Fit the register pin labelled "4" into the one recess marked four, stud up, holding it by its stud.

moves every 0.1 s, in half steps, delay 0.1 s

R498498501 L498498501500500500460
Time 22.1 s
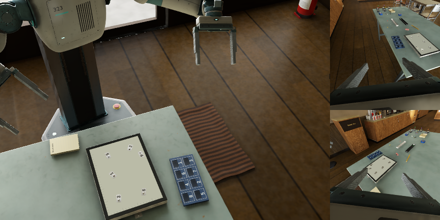C548 R403714434576557469450520416128e298740460 L552729511505566425402488484128e552741625

L488500491500502500460
L471504479499504498460
L446510456498506497460
L421516435495508496461
L402520419495512496500
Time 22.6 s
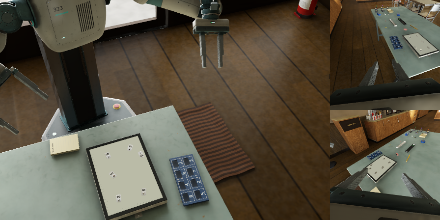C548 R403714434576558469450520416128e298740460 L545731505503565424401489487044e552743619

L394522413495514496500
L394524413495514496500
L396526411494514495500
L396528411494514495500
L397530410494514495500e457552389
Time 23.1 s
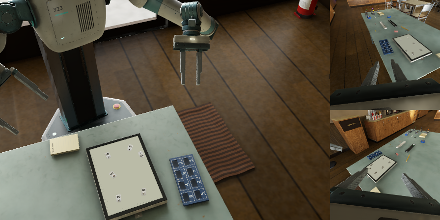C548 R403714434576558469450520416128e298740460 L524736487498562422400492496044e549752596

L398534412495514496500
L400538411495512496500
R500498503 L403542411495512496500
L404546412495512496500
L407550413495514496500
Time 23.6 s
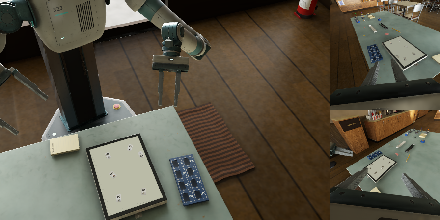C548 R403714434576558469450520416128e298740460 L503745467492560420400495506044e538762575

L412556414494514495500
L418566414494514495500
L425574417492512496500
L439578425493512498500
L455576439495510496500
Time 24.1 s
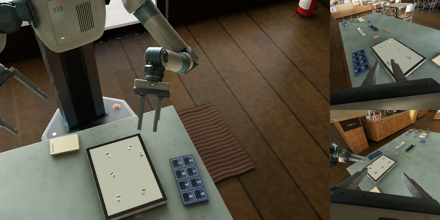C548 R403714434576558469450520416128e298740460 L485759449486557419401498516044e524771565

L474564457496508498500
L486548473
L496532485497504500500
hold
hold
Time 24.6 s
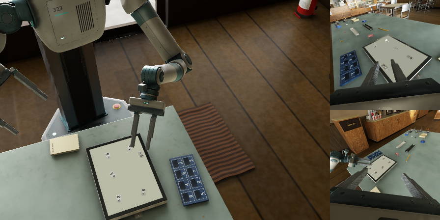C548 R403714434576558469450520416128e298740460 L482769442483556419402500520044e520774565

L500498503500500500500
L501498504
hold
L501500502500500500474
L502506499
L500512497
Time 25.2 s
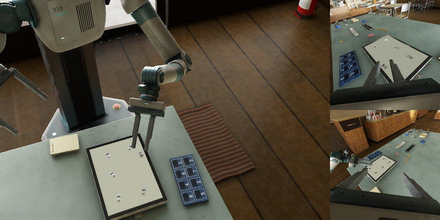C548 R403714434576558469450520416128e298740460 L482769442483556419402500520018e520775565

L500514497
L502514499
hold
L501506502
L500502503
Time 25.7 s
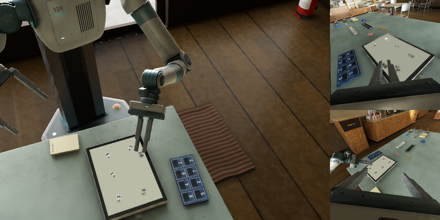C548 R403714434576558469450520416128e298740460 L482772441483556419402500520018e519775566

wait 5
L501496504
hold
L501496504
hold
hold
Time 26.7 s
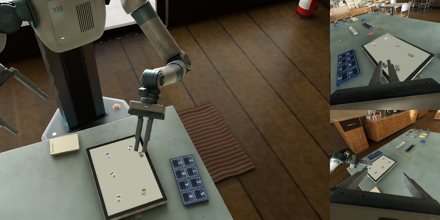C548 R403714434576558469450520416128e298740460 L482772442483556419402500520018e519776566

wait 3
L500500500500500500489
hold
hold
L500498503
hold
hold
L500494503500500500540
L501488502
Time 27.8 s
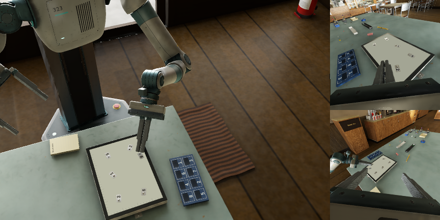C548 R403714434576558469450520416128e298740460 L482772441483556419402500520004e519776566

L501480502
L501476502
L500480503
hold
hold
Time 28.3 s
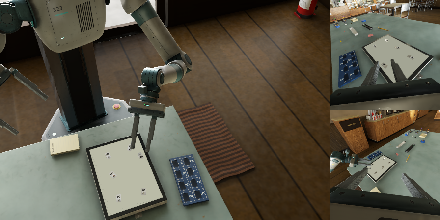C548 R403714434576558469450520416128e298740460 L482769441483556419402500520044e520774564

hold
L500504497500500500474
L499512493
L499516493
L499516496
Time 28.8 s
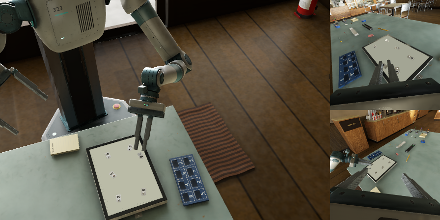C548 R403714434576558469450520416128e298740460 L482770441483556419402500520018e519775564

L499510498
L500506500
hold
hold
hold
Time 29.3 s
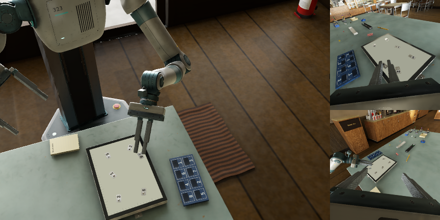C548 R403714434576558469450520416128e298740460 L482772440483556419402500520018e519775564

hold
L500500503
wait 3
L500498503498500501489
hold
hold
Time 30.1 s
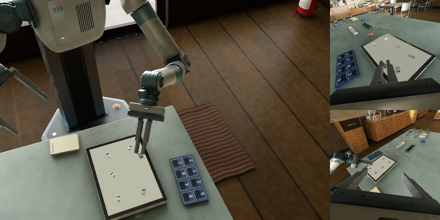C548 R403714434576558469450520416128e298740460 L481773440483556419402500520006e518775565

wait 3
L504486502
L510476497500502500500
L526464485500506500500
L544460468500510500500
L564462452499512498500
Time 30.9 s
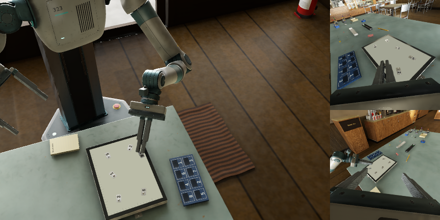C548 R403714434576558469450520416128e298740460 L484769438482556419402500522006e522772562

L580470443500514500500
L590482437500514500500
L594492435500514500500
L592502436500514500500
L589512436499514498500
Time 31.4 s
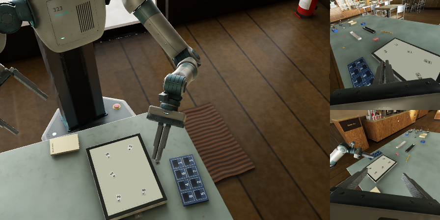C548 R403714434576558469450520416128e298740460 L500765425474556422405500532006e530759555

L583522441497514500500
L573530448497512500500
L558538460500510500500
L542538472500508500500
L526534485
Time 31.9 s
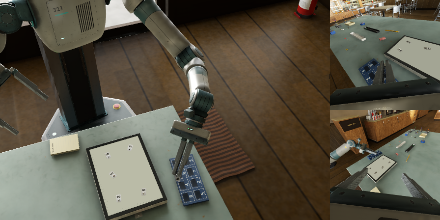C548 R403714434576558469450520416128e298740460 L516771414466556424409500541006e530752547

L515526493499504498500
L507516499
hold
hold
hold
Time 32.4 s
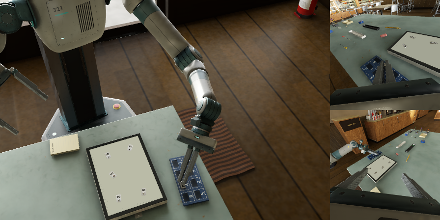C548 R403714434576558469450520416128e298740460 L519775412464556425410500543006e529752545

hold
L501500502
L501504502
hold
L498504501
L500502503
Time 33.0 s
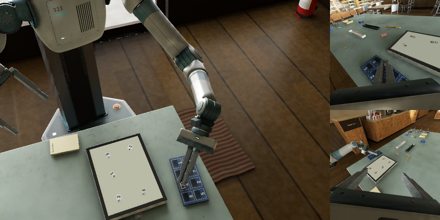C548 R403714434576558469450520416128e298740460 L519776412465556425410500543006e529753545

L500502503
hold
hold
hold
L500498503500500500507
L500496503
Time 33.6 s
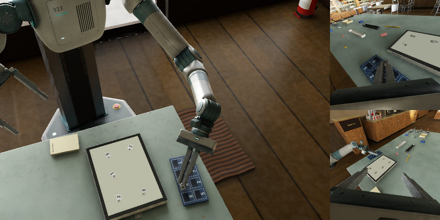C548 R403714434576558469450520416128e298740460 L519777412465556425410500543006e529753545

hold
hold
hold
hold
L501484504500500500540
L505466509500500500540
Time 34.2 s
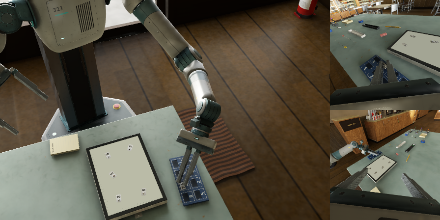C548 R403714434576558469450520416128e298740460 L518776412465556425410500543021e529753545

L510436523500500500540
L519414541498500501518e532480521
L527400560e541478536
L534400573e546478546
L532414571500500500500
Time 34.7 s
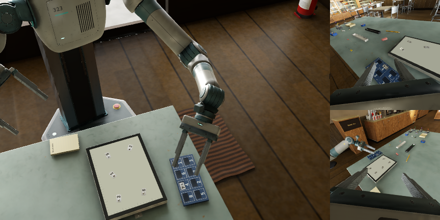C548 R403714434576558469450520416128e298740460 L522760420465556425410500543070e536749551

L527434560
L515460539
hold
hold
hold
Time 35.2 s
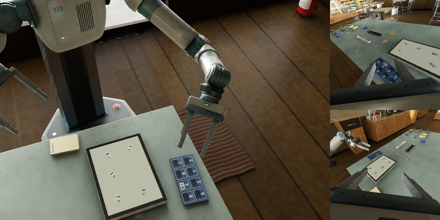C548 R403714434576558469450520416128e298740460 L526752428465556425410500543070e541746557

hold
hold
hold
hold
hold
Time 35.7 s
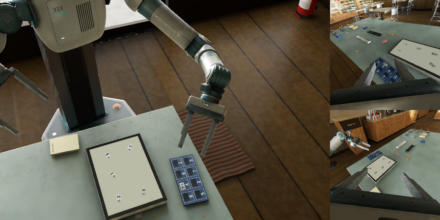C548 R403714434576558469450520416128e298740460 L526752428465556425410500543070e541746557

hold
hold
hold
hold
hold
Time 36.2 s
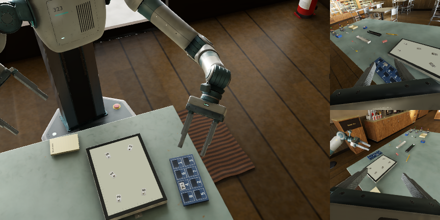C548 R403714434576558469450520416128e298740460 L526752428465556425410500543070e541746557

done
